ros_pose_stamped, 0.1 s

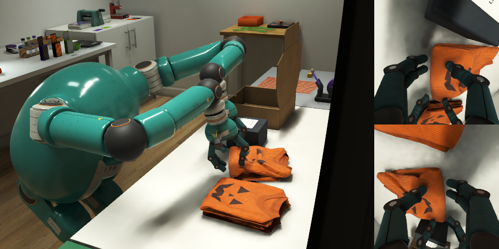R 522 35 828, 19 22 -96, -90 -35 -26, 36, tips 0 -27 146, 12 26 147, -12 26 147. L 470 145 828, 25 6 -97, 89 39 25, 33, tips 0 25 145, 12 -25 146, -12 -25 146. Base. Camera 976 -997 1408, -46 80 -38, 87 49 -3
right_pose: {position: {x: 0.5224, y: 0.0346, z: 0.8282}, orientation: {x: -0.820, y: 0.552, z: -0.019, w: 0.148}}
right_gripper: {position: 0.0365}
right_thumb: {thumb_x: 0.0000, thumb_y: -0.0275, thumb_z: 0.1457}
right_index: {index_x: 0.0115, index_y: 0.0262, index_z: 0.1467}
right_middle: {middle_x: -0.0115, middle_y: 0.0260, middle_z: 0.1468}
left_pose: {position: {x: 0.4704, y: 0.1454, z: 0.8281}, orientation: {x: 0.544, y: 0.829, z: 0.095, w: 0.086}}
left_gripper: {position: 0.0328}
left_thumb: {thumb_x: 0.0000, thumb_y: 0.0253, thumb_z: 0.1446}
left_index: {index_x: 0.0115, index_y: -0.0246, index_z: 0.1461}
left_middle: {middle_x: -0.0115, middle_y: -0.0245, middle_z: 0.1460}
base: {forward: 0.0000, left: 0.0000, turn_left: 0.000}

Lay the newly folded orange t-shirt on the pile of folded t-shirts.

right_pose: {position: {x: 0.5213, y: 0.0349, z: 0.8162}, orientation: {x: -0.821, y: 0.552, z: -0.019, w: 0.148}}
right_gripper: {position: 0.0347}
right_thumb: {thumb_x: 0.0000, thumb_y: -0.0265, thumb_z: 0.1457}
right_index: {index_x: 0.0115, index_y: 0.0252, index_z: 0.1467}
right_middle: {middle_x: -0.0115, middle_y: 0.0255, middle_z: 0.1468}
left_pose: {position: {x: 0.4702, y: 0.1453, z: 0.8161}, orientation: {x: 0.544, y: 0.829, z: 0.095, w: 0.086}}
left_gripper: {position: 0.0315}
left_thumb: {thumb_x: 0.0000, thumb_y: 0.0252, thumb_z: 0.1445}
left_index: {index_x: 0.0115, index_y: -0.0239, index_z: 0.1468}
left_middle: {middle_x: -0.0115, middle_y: -0.0248, middle_z: 0.1464}
